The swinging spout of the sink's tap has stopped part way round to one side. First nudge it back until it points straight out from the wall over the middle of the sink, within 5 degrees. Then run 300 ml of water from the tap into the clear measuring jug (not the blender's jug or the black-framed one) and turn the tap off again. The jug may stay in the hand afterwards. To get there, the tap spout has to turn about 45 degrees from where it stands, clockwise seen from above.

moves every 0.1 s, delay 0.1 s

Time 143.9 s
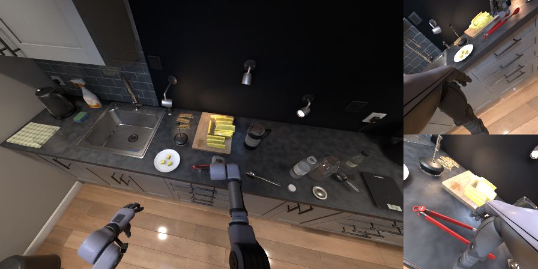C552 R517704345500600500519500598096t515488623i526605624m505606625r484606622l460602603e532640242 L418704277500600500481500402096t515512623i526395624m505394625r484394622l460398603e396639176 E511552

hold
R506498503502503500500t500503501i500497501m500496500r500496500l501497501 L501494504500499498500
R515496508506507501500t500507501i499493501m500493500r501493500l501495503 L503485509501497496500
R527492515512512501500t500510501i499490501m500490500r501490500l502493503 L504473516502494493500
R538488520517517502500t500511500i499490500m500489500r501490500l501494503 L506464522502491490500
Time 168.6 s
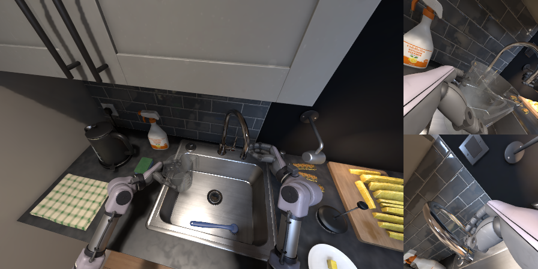C546 R545619341413520545546500589009t515535624i522560626m505559625r488560622l469561609e549650230 L471648330592537493492501400096t515509623i526390622m505393626r484397622l461402605e407653231 E512546

R475499493500491500500 Li499528506r499505501
R475499494500492500500 Li499528506r499505501
R474499495500492500500t500498500 Li499529506r499505501
R475499496500491500500 Li499529506r499505501
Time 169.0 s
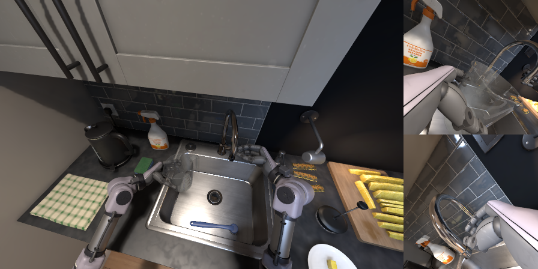C546 R534619338408520535535500594011t515534625i522560626m505559625r488560622l469561609e543650231 L471648330592537493492501400096t515509623i526390622m505394626r484397622l461402605e407653231 E512546

R477499497500492500500 Li499529506r499505501
R482499499500493500500 Li499529506r499505501
R489500500 Li499529506r499505501
Rt501500500 Li499529506r499505501
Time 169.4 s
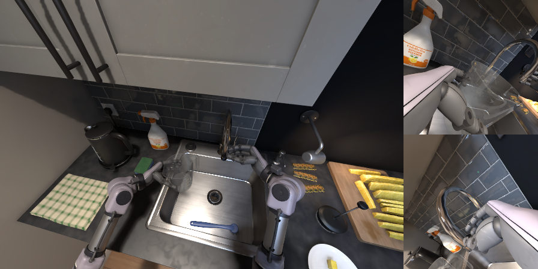C546 R526618337406520526526500596012t514533624i522560626m505559625r488560622l469561609e540648233 L471648330592537493492501400096t515509623i526390622m505394626r484397622l461402605e407653231 E512546

Li499529506r499505501
Rt501501500 Li499529506r499505501
R503499500t500499500i500502500m500502500r500502500l500502500 L502500500i499529506r499505501
R512499500499502498500t500494500i501506500m500506500r500505500l499506500 L509501501i499529506r499505501
R523499500498504497500t500491500i501509500m500509500r499509500l498507500 L518502503500501500500i499529506r499505501
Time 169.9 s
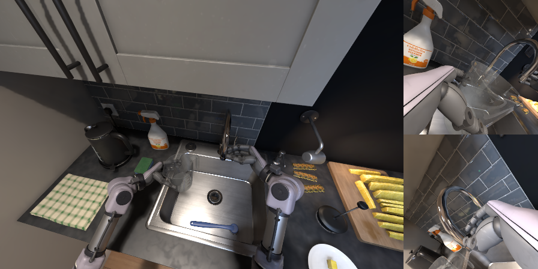C546 R527618337406521526526500596013t515533625i522560626m505560625r488561622l469562609e541649233 L472648330592538493492501400096t515509623i526390622m505394626r484397622l461402605e409654231 E512546

R533500500498505495500t500490500i501511500m500511500r499510500l498510500 L527503504i499529506r499505501
R538501503497506494500t500490500i501510500m500511500r499510500l498510500 L532504504500501500500i499529506r499505501
R535506513497508493500m500507500r499507500 L534504503501501500500i499529506r499505501
R529512525497509493500 L533504504501502500500i499529506r499505501
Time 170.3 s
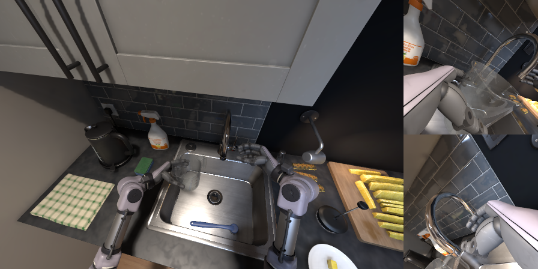C546 R541619338410529532534501594037t515521625i523573626m505573625r487573622l466573610e552648234 L483650331592537492491500400096t515509623i526390622m505394626r484397622l461402605e426657233 E512546

R520516534497509493500 L532504505i499529506r499505501
R516519539497508493500i500501500 L534504505500501500500i499529506r499505501
R513520540497508493500 L534504504500501500500i499529506r499505501
R513520539497509493500 L533504504500501500500i499529506r499505501
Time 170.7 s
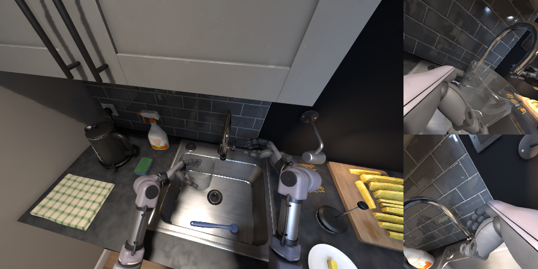C546 R550626353417539541545501589042t515518625i523575626m505575625r487575622l466576610e553642242 L497652333592537490489501401096t515509623i526390622m505394626r484397622l461402605e443657235 E512546

R511518538497509493500 L532504504500501500500i499529506r499505501
R510516534497507494500 L529504504500501500500i499529506r499505501
R507513527498506495500 L523503503501501500500i499529506r499505501
R505510519499504496500 L516501502i499529506r499505501
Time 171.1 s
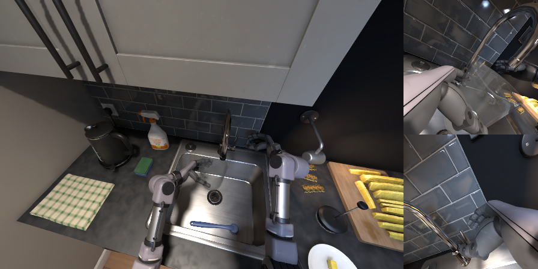C546 R555634368425547547554501584042t515518625i523575626m505575625r487575622l466576610e552635251 L510653335592537489487501401096t515509623i526390622m505394626r484397622l461402605e456655236 E512546

R501505509499503498500 L507500501i499529506r499505501
R500502503 Li499529506r499505501
L500500500i499529506r499505501
Li499529506r499505501
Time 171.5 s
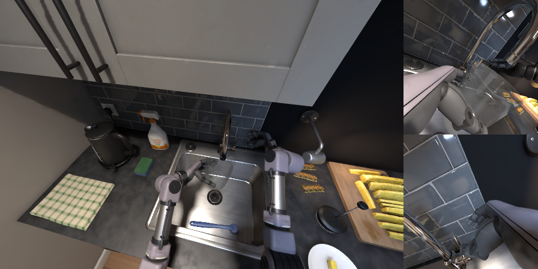C546 R556635371428550549556500583042t515518625i523575626m505575625r487575622l466576610e552633252 L513654335592537489487502401096t515509623i526390622m505394626r484397622l461402605e458655237 E512546

R498501501t500503500i500497500m500498500r500497500l500499500 Li499529506r499505501
R492505505t500506500i499495500m500495500r500495500l501496500 Li499529506r499505501
R485510510i499494500m500495500r501494500 Li499529506r499505501
R481513513t500505500i499494500m500495500r501494500l501496500 Li499529506r499505501
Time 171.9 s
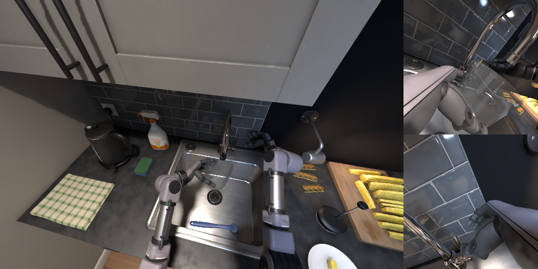C546 R554637373428550549556500583035t515522625i523572626m505572625r487572622l466573610e549632253 L513654335592537489487502401096t515509623i526390622m505394626r484397622l461402605e458655236 E512546

R481513513t500504500i499494500m500495500r501494500l501495500 Li499529506r499505501
R483512512t500504500i499494500m500495500r501494500 Li499529506r499505501
R486510510t500505500i499494500m500495500r501494500l501495500 Li499529506r499505501
R492505505t500505500i499494500m500495500r501494500l501495500 Li499529506r499505501
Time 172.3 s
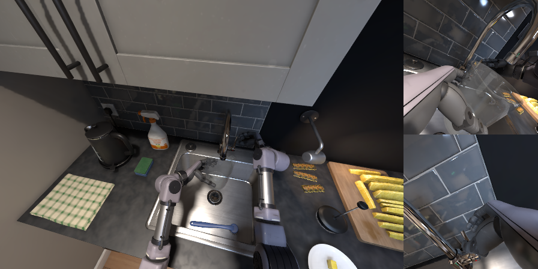C546 R547642378428550549556500583024t515527625i522564626m505566625r488565622l468568610e546629256 L513654335592537489487502401096t515509623i526390622m505394626r484397622l461402605e458655236 E512546

Rt500505500i499494500m500495500r501494500l501494500 Li499529506r499505501
R500500500t500505500i499494500m500495500r501494500l501494500 Li499529506r499505501
Rt500505500i500499499m500495500r501494500l501494500 Li499529506r499505501
Rt500505500i500499499m500495500r501494499l501494500 Li499529506r499505501
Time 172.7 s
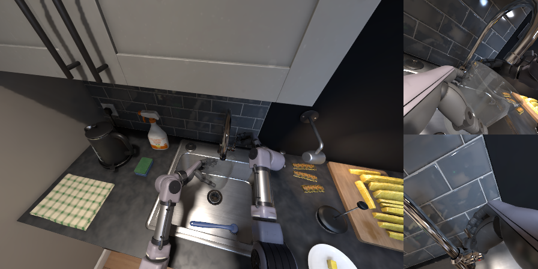C546 R545643379428550549557500582012t515533625i522560627m505560625r488557622l469561610e545629256 L513654335592537489487502401096t515509623i526390622m505394626r484397622l461402605e458655236 E512546

Rt500505500m500494500r500495499l501494500 Li499529506r499505501
Rt500505500m500500499l501494500 Li499529506r499505501
Rt500502500m500498499r500499500l501497500 Li499529506r499505501
Rt500506498i500495499m500496498 Li499529506r499505501
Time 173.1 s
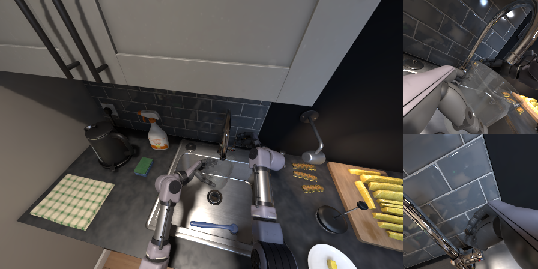C546 R545643379428550549557500582008t515537625i522561626m505558626r489552621l470554610e545629256 L513654335592537489487502401096t515509623i526390622m505394626r484397622l461402605e458655236 E512546

Rt501511496i499492498m500494498 Li499529506r499505501
Rt501514495i499490497m500493498 Li499529506r499505501
Ri499491497 Li499529506r499505501
R499500499501499500500t501509497i500494498m500495498 Li499529506r499505501
R498501497504499499500t502510496i499493497 Li499529506r499505501
R498501493508500498500t502511496i499492497m500494497 Li499529506r499505501
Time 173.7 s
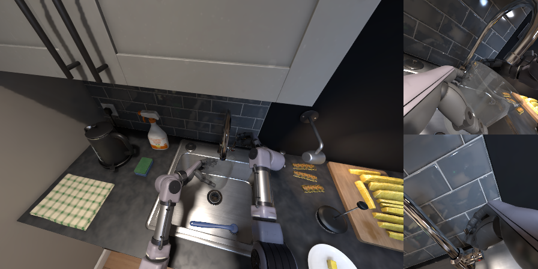C546 R545643378428549549556499583006t515538624i522560626m505558626r489552621l471554610e545630255 L513654335592537489487502401096t515509623i526390622m505394626r484397622l461402605e458655236 E512546

R497502488514500497500t502512495i499490496 Li499529506r499505501
R496503485518500497500t501510496m500492497 Li499529506r499505501
R495504484519500497500 Li499529506r499505501
R496505484519500497500 Li499529506r499505501
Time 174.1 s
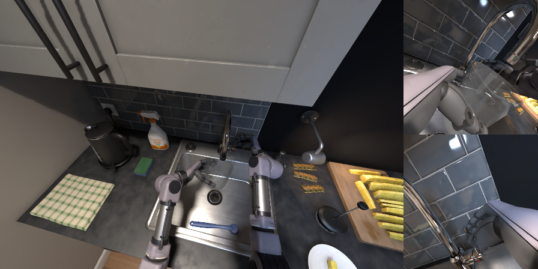C546 R544644374431542559556480580005t515540623i522561626m505558626r489552621l471554610e543638247 L513654335592537489487502401096t515509623i526390622m505394626r484397622l461402605e458655236 E512546

R496505486518500497500 Li499529506r499505501
R497505488516500497500 Li499529506r499505501
R498503492510500498500 Li499529506r499505501
Li499529506r499505501
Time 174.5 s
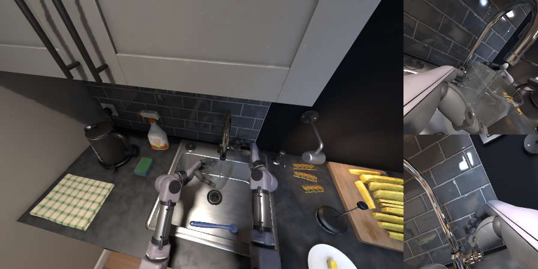C546 R543645370433531567555459573005t515540623i522561626m505558626r489552621l471554610e544644240 L513654335592537489487502401096t515509623i526390622m505394626r484397622l461402605e458655236 E512546

Li499529506r499505501
Li499529506r499505501
Li499529506r499505501
Li499529506r499505501
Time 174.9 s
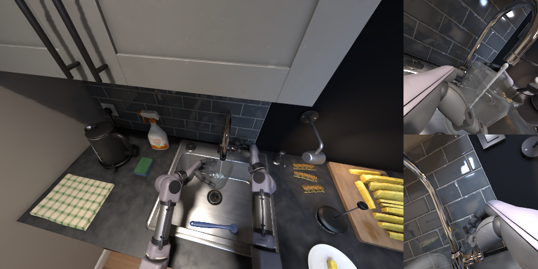C546 R543645370433530568554458573005t515540623i522561626m505558626r489552621l471554610e544644240 L513654335592537489487502401096t515509623i526390622m505394626r484397622l461402605e458655236 E512546

Rt503510497 Li499529506r499505501
Li499529506r499505501
Li499529506r499505501
Li499529506r499505501
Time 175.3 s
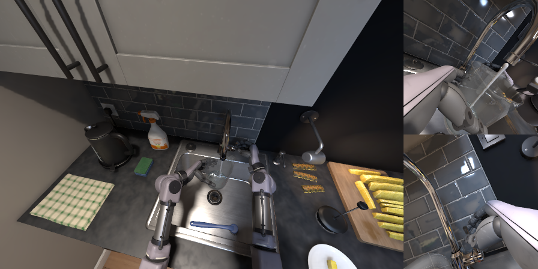C546 R543645370433530568554458573005t515539624i522561626m505558626r489552621l471554610e544644240 L513654335592537489487502401096t515509623i526390622m505394626r484397622l461402605e458655236 E512546

Li499529506r499505501
Li499529506r499505501
Li499529506r499505501
Li499529506r499505501
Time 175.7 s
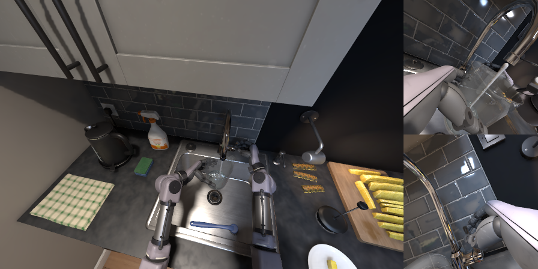C546 R543645370433530568554458573005t515539624i522561626m505558626r489552621l471554610e544644240 L513654335592537489487502401096t515509623i526390622m505394626r484397622l461402605e458655236 E512546

Li499529506r499505501
Li499529506r499505501
Li499529506r499505501
Li499529506r499505501
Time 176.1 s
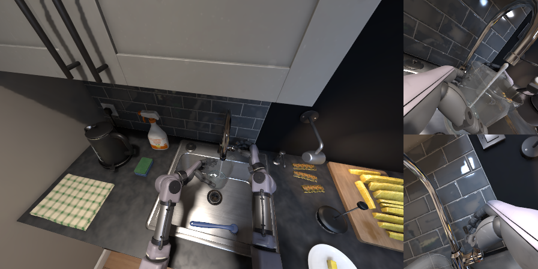C546 R544645370433530568554458573005t515539624i522561626m505558626r489552621l471554610e544644240 L513654335592537489487502401096t515509623i526390622m505394626r484397622l461402605e458655236 E512546

Li499529506r499505501
Li499529506r499505501
Li499529506r499505501
Li499529506r499505501
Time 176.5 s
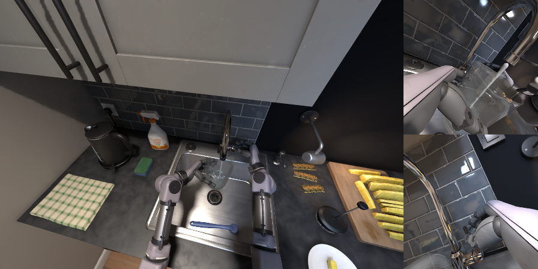C546 R544645370433530568554458573005t515539624i522561626m505558626r489552621l471554610e544644240 L513654335592537489487502401096t515509623i526390622m505394626r484397622l461402605e458655236 E512546

Li499529506r499505501
Li499529506r499505501
Li499529506r499505501
Li499529506r499505501
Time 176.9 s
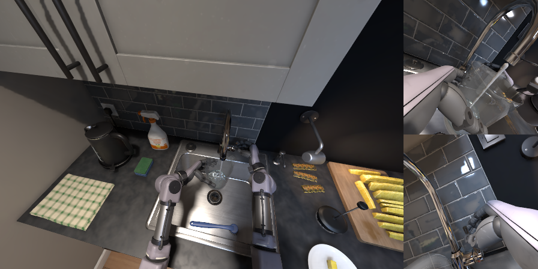C546 R544645370433530568554458573005t515539624i522561626m505558626r489552621l471554610e544644240 L513654335592537489487502401096t515509623i526390622m505394626r484397622l461402605e458655236 E512546

Li499529506r499505501
Li499529506r499505501
Li499529506r499505501
Li499529506r499505501
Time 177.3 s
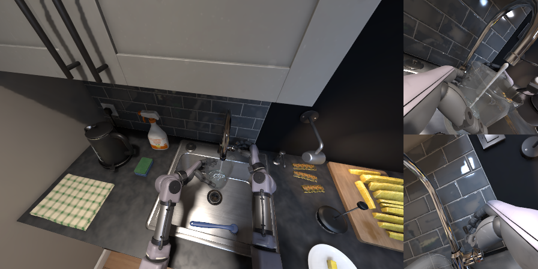C546 R544645370433530568554458573005t515539624i522561626m505558626r489552621l471554610e544644240 L513654335592537489487502401096t515509623i526390622m505394626r484397622l461402605e458655236 E512546

Li499529506r499505501
Li499529506r499505501
Li499529506r499505501
Li499529506r499505501
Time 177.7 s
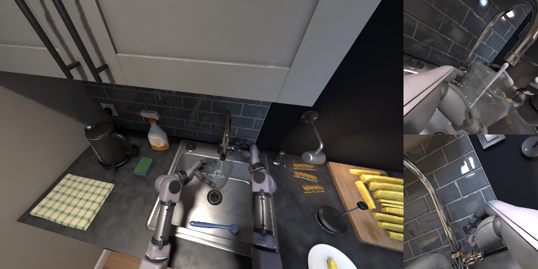C546 R544645370433530568554458573005t515539624i522561626m505558626r489552621l471554610e544644240 L513654335592537489487502401096t515509623i526390622m505394626r484397622l461402605e458655236 E512546

Li499529506r499505501
Li499529506r499505501
Li499529506r499505501
Rm500492496 Li499529506r499505501
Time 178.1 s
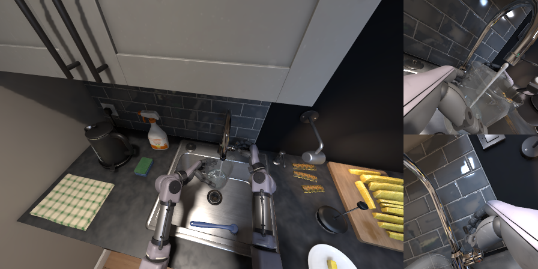C546 R544645370433530568554458573005t515539624i522561626m505558626r489552621l471554610e544644240 L513654335592537489487502401096t515509623i526390622m505394626r484397622l461402605e458655236 E512546

Li499529506r499505501
Li499529506r499505501
Li499529506r499505501
Li499529506r499505501
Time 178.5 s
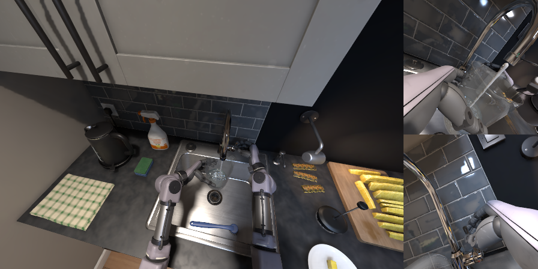C546 R544645370433530568554458573005t515539624i522561626m505557626r489552621l471554610e544644240 L513654335592537489487502401096t515509623i526390622m505394626r484397622l461402605e458655236 E512546

Li499529506r499505501
Li499529506r499505501
Li499529506r499505501
Li499529506r499505501
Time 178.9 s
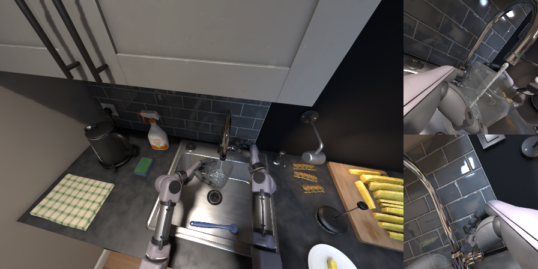C546 R544645370433530568554458573005t515539624i522561626m505557626r489552621l471554610e544644240 L513654335592537489487502401096t515509623i526390622m505394626r484397622l461402605e458655236 E512546

Li499529506r499505501
Li499529506r499505501
Li499529506r499505501
Li499529506r499505501
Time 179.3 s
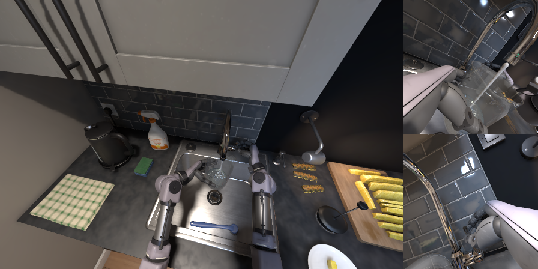C546 R544645370433530568554458573005t515539624i522561626m505557626r489552621l471554610e544644240 L513654335592537489487502401096t515509623i526390622m505394626r484397622l461402605e458655236 E512546

Li499529506r499505501
Li499529506r499505501
Li499529506r499505501
Li499529506r499505501
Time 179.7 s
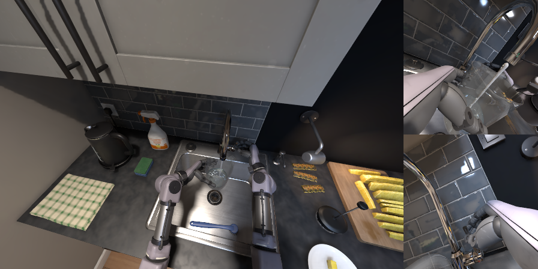C546 R544645370433530568554458573005t515539624i522561626m505557626r489552621l471554610e544644240 L513654335592537489487502401096t515509623i526390622m505394626r484397622l461402605e458655236 E512546

Li499529506r499505501
Li499529506r499505501
Li499529506r499505501
Li499529506r499505501
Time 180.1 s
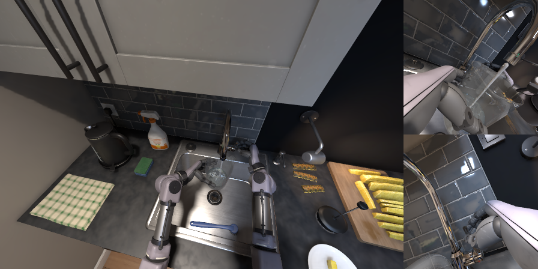C546 R544645370433530568554458573005t515539624i522561626m505557626r489552621l471554610e544644240 L513654335592537489487502401096t514509623i526390622m505394626r484397622l461402605e458655236 E512546

Li499529506r499505501
Li499529506r499505501
Li499529506r499505501
Rt503509497i499489496 Li499529506r499505501
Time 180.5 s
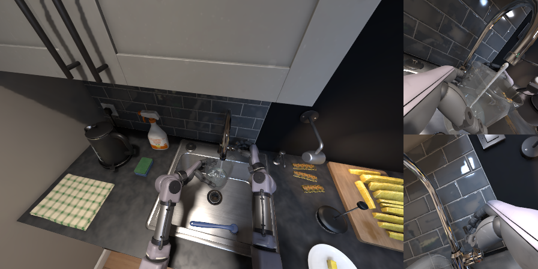C546 R544645370433530568554458573005t515539624i522561626m505557626r489552621l471554610e544644240 L513654335592537489487502401096t514509623i526390622m505393626r484397622l461402605e458655236 E512546

Li499529506r499505501
Li499529506r499505501
Li499529506r499505501
Li499529506r499505501
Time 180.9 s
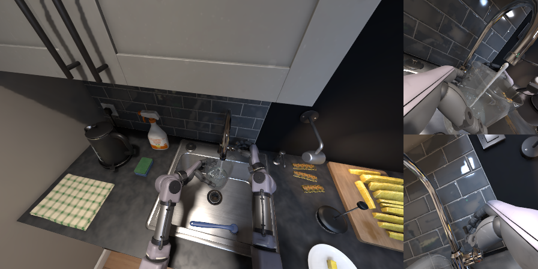C546 R544645370433530568554458573005t515539624i522561625m505557626r489552621l471554610e544644240 L513654335592537489487502401096t514509623i526390622m505393626r484397622l461402605e458655236 E512546

Li499529506r499505501
Li499529506r499505501
Li499529506r499505501
R500497502496500501500 Li499529506r499505501
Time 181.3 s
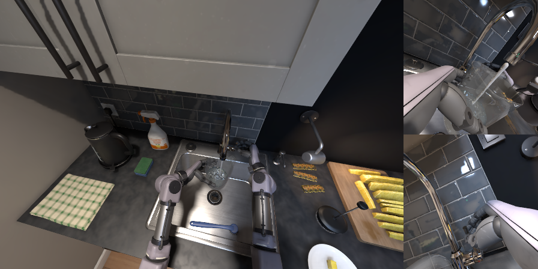C546 R544645370433530568554458573005t515539624i522561625m505557626r489552621l471554610e544644240 L513654335592537489487502401096t514509623i526390622m505393626r484397622l461402605e458655236 E512546

R500495505491500502500 Li499529506r499505501
R501494510487499504500 Li499529506r499505501
R502493514483499504500 Li499529506r499505501
R502493517482500504500t503513496i499494498m500496498 Li499529506r499505501
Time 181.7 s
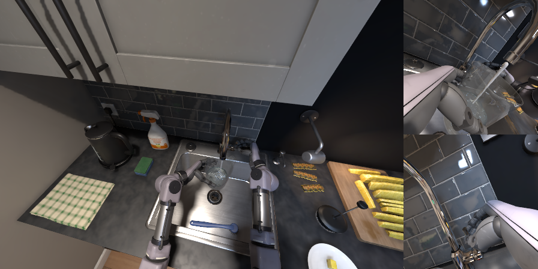C546 R544645372431537562555470578005t515536624i521557624m505555625r489552621l471554610e543640245 L513654335592537489487502401096t514509623i526390622m505393626r484397622l461402605e458655237 E512546

R502494518481501504500 Li499529506r499505501
R502496518481501504500 Li499529506r499505501
R502497518481501504500 Li499529506r499506501
R502498516483501504500 Li499529506r499506501
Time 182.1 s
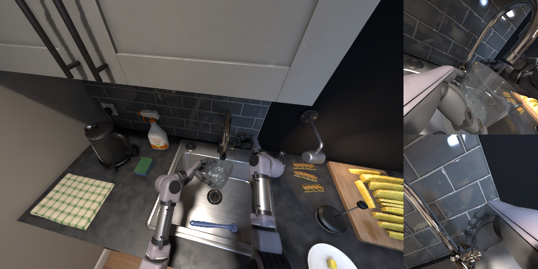C546 R545643377429548551556496583006t515536625i521557624m505555625r489552621l471554610e545630255 L513654335592537489487502401096t514509623i526390622m505393626r484397622l461402605e458655237 E512546

R501500513486500503500 Li499529506r499506501
R500500508491500501500 Li499529506r499506502
R500500506t503516495i500497499m500499500 Li499529506r499506502
Rt503518495m500499500 Li499529506r499506502
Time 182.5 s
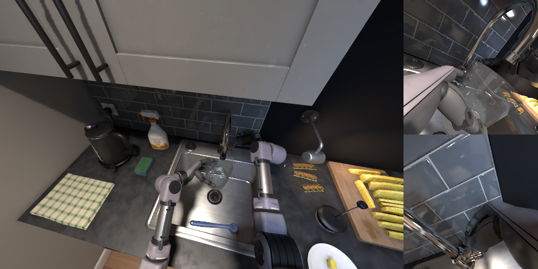C546 R546643380427554542556512582006t515533625i521554624m505553624r489552621l471554610e547623261 L513654335592537489487502401096t514509623i526390622m505393626r484397622l461402605e458655237 E512546

Ri500499500 Li499529506r499505501
Rt503515496 Li499529506r499504501
Rt501506499 Li499529506r499504501
Rt500500499i500500499m500501500 Li499529506r499505501
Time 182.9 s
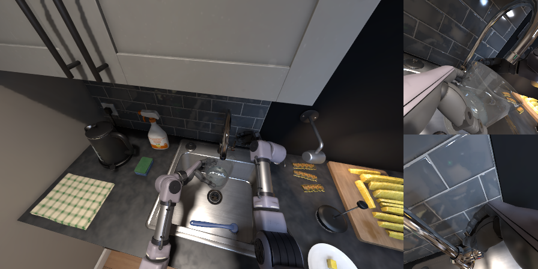C546 R546643381427554542556512582007t515532625i521554624m505553624r489552621l471554610e547622261 L513654335592537489487502401096t514509623i526390622m505393626r484397622l461402605e458655237 E512546

Rt500500499i500501500r500501500l500501500 Li499529506m499525500r499505501
Rt500500499i500502500m500502500r500502500l500502500 Li499529506m499525500r499505501
Ri500502501m500502500 Li499529506m499525500r499505501
Rt501499500i500503500m500503500r500503500l499503500 Li499529506m499525500r499505501
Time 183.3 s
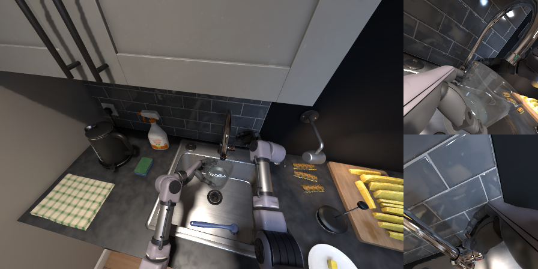C546 R546643381427554542556512582011t514529625i521555623m505555624r489553621l470555610e547622261 L513654335592538489487502401096t514509623i526390622m505393626r484397622l461402605e458655237 E512546

Rt501496500i501508501m500508501r499508500l498507500 Li499529506m499525500r499505501
Rt501494499i501512501m500511501r499514500l498512500 Li499529506m499525500r499505501
Rt500492499i501515501m500514501r499511500l497516500 Li499529506m499525500r499505501
Rt500493499i501513501m500512501r499513500 Li499529506m499525500r499505501
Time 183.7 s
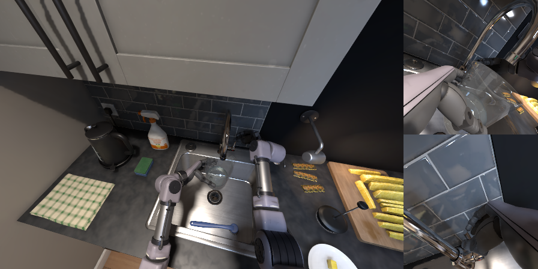C546 R546643381427554542556511582025t515525625i522565625m505564624r488563621l468564610e547622261 L513654335592537489487502401096t514509623i526390622m505393626r484397622l461402605e458655236 E512546

Rt500496500i501508501r499509500l498508500 Li499529506m499525500r499505501
Ri500502500 Li499529505m499525500r499505501
Li499529505m499525500r499505501
Lt501477501i499529505m499525500r499505501
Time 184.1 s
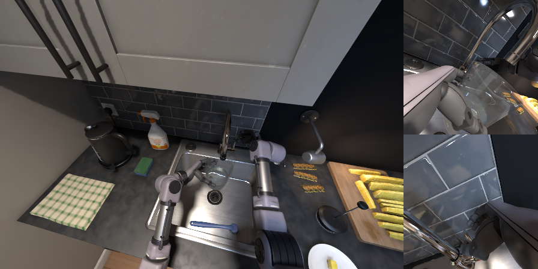C546 R546643381427554542556511582040t515519624i523574625m505574625r487574621l466574610e547622261 L513654335592537489487502401096t514509623i526391622m505393626r484397622l461402605e458655236 E512546

Li499528506m499525500r499505501
R500499499i500501500 Li499528506m499525500r499505501
R504497495502500500500 Li499528506m499525500r499505501
R508494490505500499500 Li499529506m499525500r499505501
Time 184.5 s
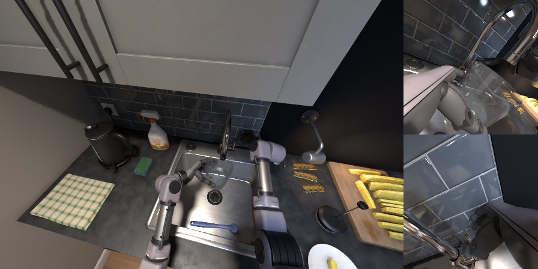C546 R546643381427554543556511582040t515519625i523574625m505574625r487574621l466575610e547623260 L513654335592537489487502401096t514509623i526390622m505393626r484397622l461402605e458655236 E512546

R511492487506500499500 Li499529506m499525500r499505501
R511491487506500499500 Li499529505m499525500r499505501
R514489487505500499500 Li499529505m499525500r499505501
R517487486504500499500 Li499529505m499525500r499505501
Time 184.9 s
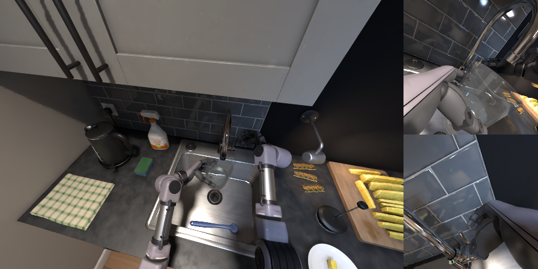C546 R550640376428551547556504582040t515519625i523574625m505574625r487574621l466575610e549630255 L513654335592537489487502401096t514509623i526391622m505393626r484397622l461402605e458655237 E512546

R520486485503500500500 Li499528506m499525500r499505501
R520486485 Li499528506m499525500r499505501
R518487487501499500500 Li499528506m499525500r499505501
R514490491 Li499529506m499525500r499506501
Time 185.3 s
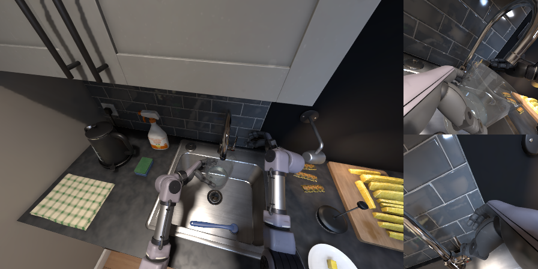C546 R559634370429550549557500582040t515519625i523574625m505574625r487574621l466575610e554634251 L513654335592537489487502401096t514509623i526390622m505393626r484397622l461402605e458655237 E512546

R508494495 Li499529505m499525500r499506501
Li499529505m499525500r499506501
Li499529505m499525500r499506502
Li499528506m499525500r499506502
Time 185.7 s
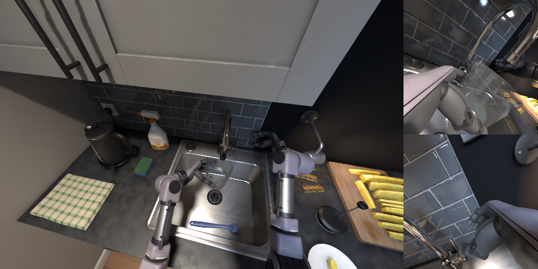C546 R561632368428550549556500583040t515519625i523574625m505574625r487574621l466575610e555635250 L513654335592538489487502401096t514509623i526391622m505393626r484397622l461402605e458655236 E512546

Li499528506m499525500r499506502
Li499528506m499525500r499505501
Li499529505m499525500r499504501
Li499529505m499525500r499504501
